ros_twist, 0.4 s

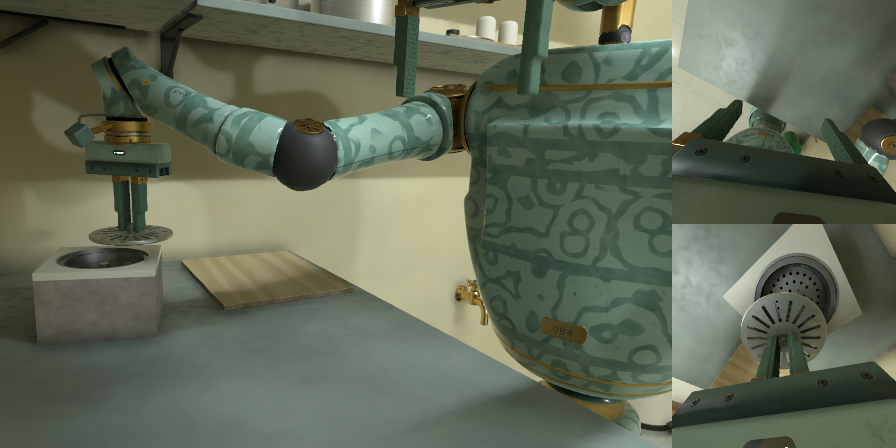R 506 -530 969, -2 -1 -100, 55 -84 0, 13. L 434 -35 1164, 0 0 -100, 0 -100 0, 110. Camera 852 192 1116, -73 -65 -18, -67 74 4

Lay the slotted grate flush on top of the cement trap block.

right_twist: {linear: {x: 0.084, y: -0.009, z: -0.023}, angular: {x: 0.02, y: -0.01, z: 0.11}}
right_gripper: {position: 0.000}
left_twist: {linear: {x: 0.000, y: 0.000, z: 0.000}, angular: {x: 0.00, y: 0.00, z: 0.00}}
left_gripper: {position: 0.110}
